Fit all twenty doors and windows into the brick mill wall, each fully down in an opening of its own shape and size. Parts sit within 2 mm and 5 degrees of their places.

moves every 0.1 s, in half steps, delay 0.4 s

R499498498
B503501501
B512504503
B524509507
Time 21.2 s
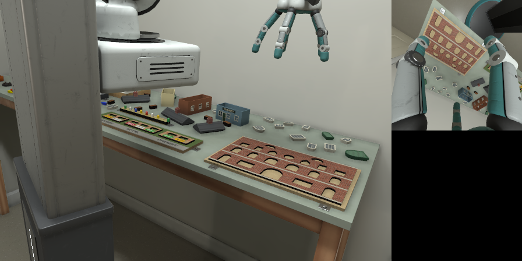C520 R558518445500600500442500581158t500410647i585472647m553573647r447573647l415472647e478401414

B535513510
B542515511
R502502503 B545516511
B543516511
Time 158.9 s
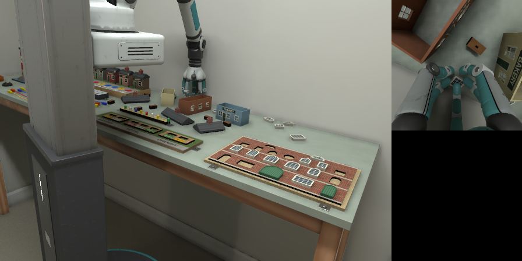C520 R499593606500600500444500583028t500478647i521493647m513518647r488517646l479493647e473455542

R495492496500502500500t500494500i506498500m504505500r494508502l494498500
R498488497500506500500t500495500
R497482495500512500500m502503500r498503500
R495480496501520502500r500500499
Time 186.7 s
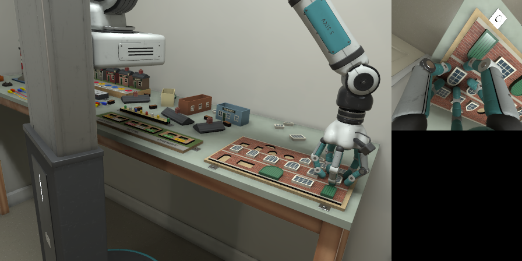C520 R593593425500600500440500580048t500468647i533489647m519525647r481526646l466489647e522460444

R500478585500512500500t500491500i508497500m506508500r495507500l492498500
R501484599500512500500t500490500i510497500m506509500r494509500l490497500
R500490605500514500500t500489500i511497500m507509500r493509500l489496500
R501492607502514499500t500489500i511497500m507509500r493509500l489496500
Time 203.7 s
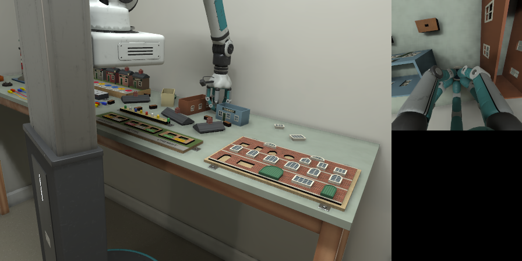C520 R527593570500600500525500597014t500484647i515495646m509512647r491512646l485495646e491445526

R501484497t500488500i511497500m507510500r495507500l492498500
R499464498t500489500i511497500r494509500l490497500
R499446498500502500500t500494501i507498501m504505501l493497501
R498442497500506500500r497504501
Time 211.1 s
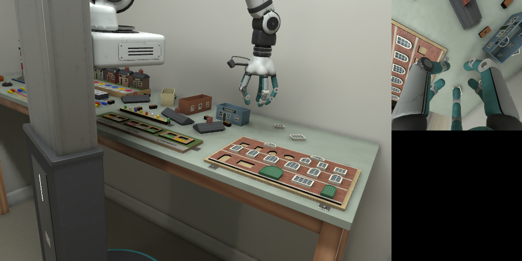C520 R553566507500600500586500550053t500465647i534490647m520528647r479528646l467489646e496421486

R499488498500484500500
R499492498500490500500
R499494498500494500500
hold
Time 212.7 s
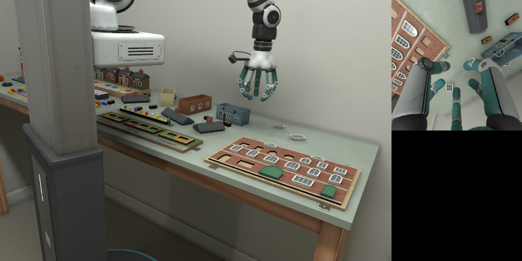C520 R553562507500600500571500570054t500465646i534489647m520528647r479528646l466489646e493419485

R471524588500494500500
R468530595l499500500
R468538595503496501500r500501500
R470542589503496501500
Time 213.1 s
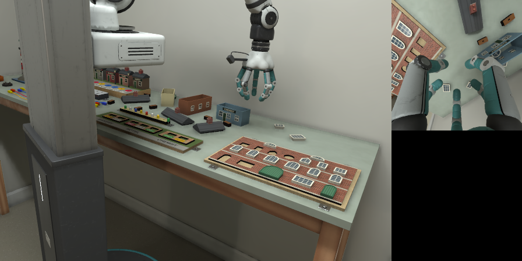C520 R551563513500600500571500570067t500458646i539487647m524533647r476533646l461487646e493420488

R475542576502496499500
R481538560502496499500
R488528535
R495514513
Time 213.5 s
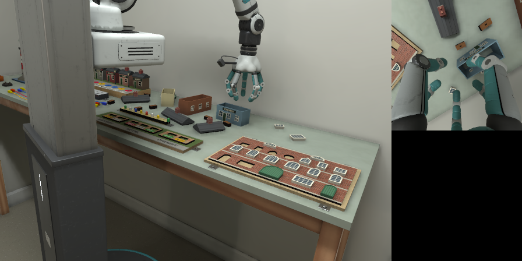C520 R545570533500600499569500573072t500456646i542486647m526536647r474535647l458486647e494425500

R498504501
hold
hold
R501510497
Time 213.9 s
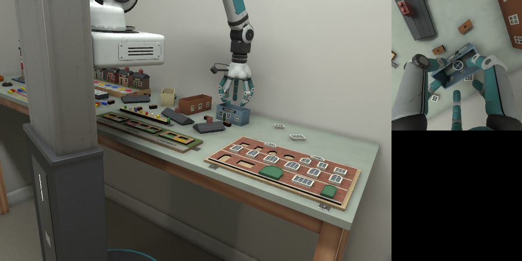C520 R541577546500600500567500574072t500456646i542486647m526536647r474536647l458486647e495432509

R501520497
R499524496
R498522497t500501500i498501500m499498500r501499500l501500500
R499516498t500505500i495502500m497495500r503496500l505501500
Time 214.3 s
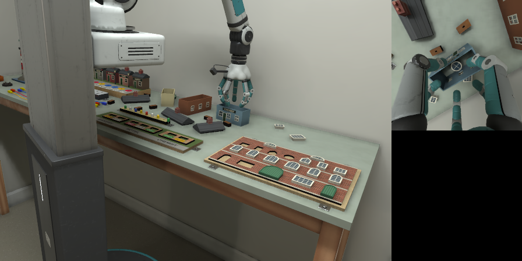C520 R541579547500600500567500574072t500456646i542486647m526536647r474536647l458486647e495433510

R499510498i495502500
Rt500505500i494502500m497496500r503496500l504502500
R501500497t500504500m497497500r503496500l504502500
Rt500502499i496501498m497496498r502497499l503501499
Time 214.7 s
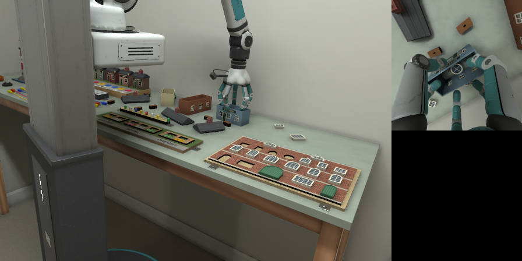C520 R541584547500600500567500574072t500456646i542486647m526536647r474536647l458486647e497436511

Rt500505498i493502497m495493497r504494498l506502498
Rm496493497
Rt500507498i495502499m497494498r503494498l505502499
R498494497
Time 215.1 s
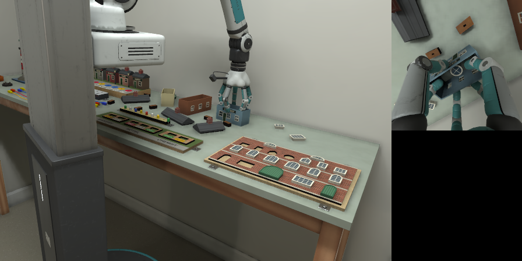C520 R541585547500600500567500574062t500461647i536489647m523532647r477532647l463488646e497437512

R498490497m498494499
Rr502495499
hold
hold
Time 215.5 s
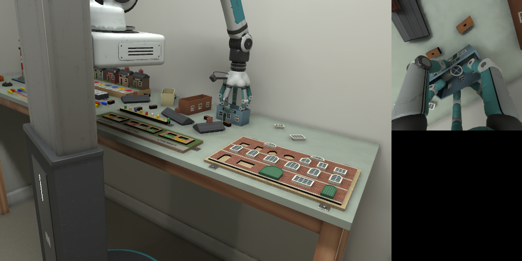C520 R541585547500600500567500574059t500461646i529490644m521530646r479530646l469490645e497437512

R509498489
R520498479
R527498472
R532498468m499494498r501494498
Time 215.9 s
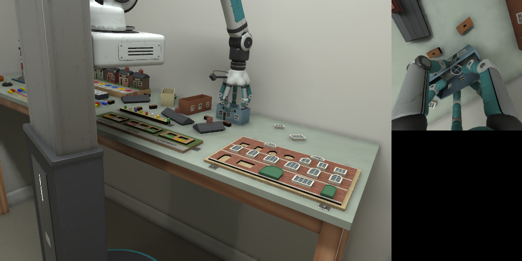C520 R541584547500600500567500574059t500461646i528491644m521529646r479530646l471491645e497436511

R532498466
R529498465
R531498461
R535498456
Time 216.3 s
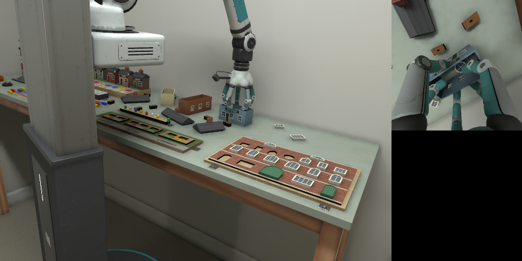C520 R543584544500600500567500574059t500461646i528491644m521529646r479530646l471491645e499436509

R540498448
R541498443m500494499r500495499
R540498438
R537498438
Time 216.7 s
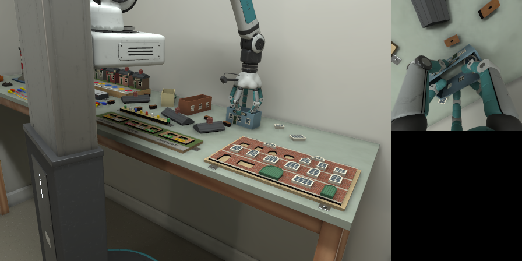C520 R551584536500600500567500574058t500460647i528491644m521529646r479529646l471491645e502437505

R531498439
R528498442
R522498448
R517498454
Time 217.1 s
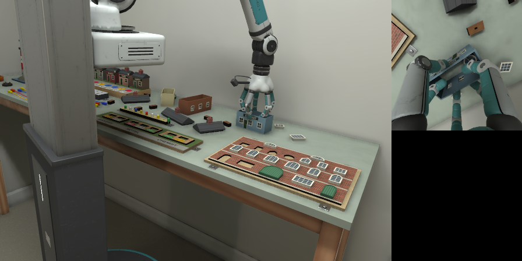C520 R560584524500600500567500574059t500460647i528491644m522529646r479529646l471491645e507438498

R510498466r499494499
R507498475
R503498486
hold
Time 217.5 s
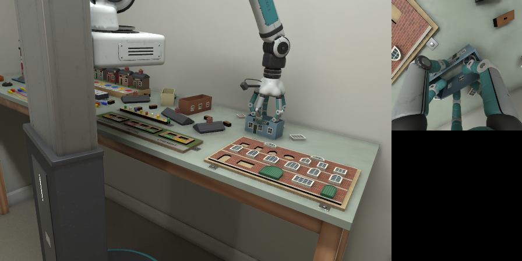C520 R566584512500600501567500574059t500460647i528491644m522529646r479529646l471491645e510439492

hold
hold
hold
R495492506
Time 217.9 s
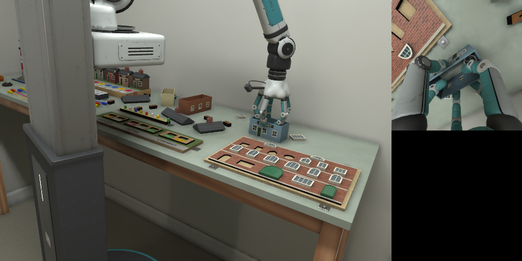C520 R568584507500600500567500574059t500460647i528491644m522529646r478529646l471491645e511439489

R489484515
R479478526
R470476538
R460480552
R456484562
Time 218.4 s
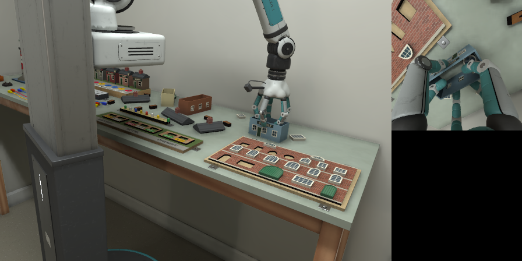C520 R568584507500600500567500574059t500460647i528491644m522529646r478529646l471491645e511438489

R451490570
R446494574
R445500575
R446502574
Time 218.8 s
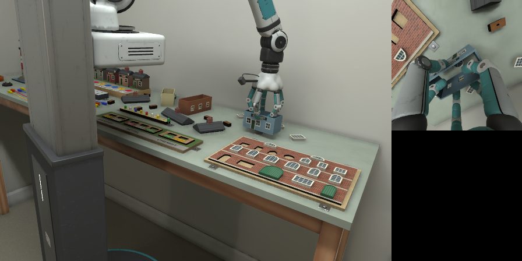C520 R562580516500600500567500574059t500460647i528491644m522529646r478529646l471491645e506434493

R454506566
R460508555
R470514541
R478516528
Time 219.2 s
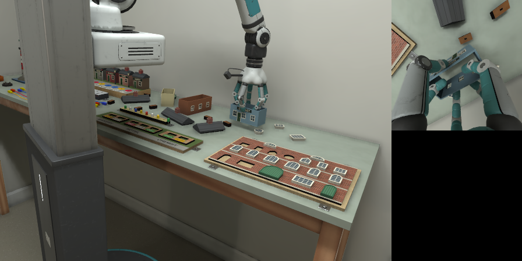C520 R552579529500600500567500574059t500460647i528491644m522529646r478529646l471491645e500432502

R489518515
R495516506
R497512499
R499508498t500506498m500496499r500496499
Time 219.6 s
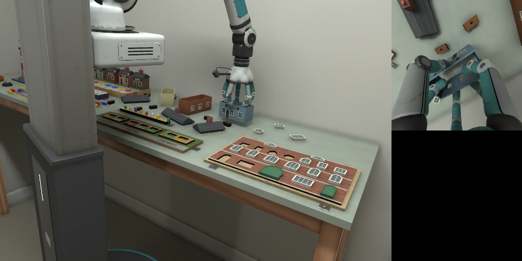C520 R542581544501600500567500574059t500460647i528491644m522529646r478529646l471491645e497434509

Rt500502500m500499500r500499500
Rt500499500m500501500r499500500
Ri501500500r499501500l499500500
Rt500499500i502499500m501501500l498499500
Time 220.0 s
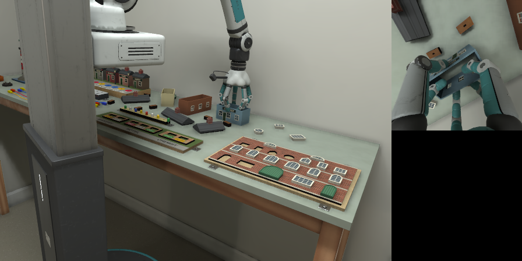C520 R541585547500600500567500574059t500460647i528491644m522529646r478529646l471491645e497436512

Rt500499500m502501500r499501500
Rt500497500i504499500m503502500r498502500l496499500
Rt500496500i508498501m504505500r497504500l492498501
Rt500497500i510497502r497504500l491497502
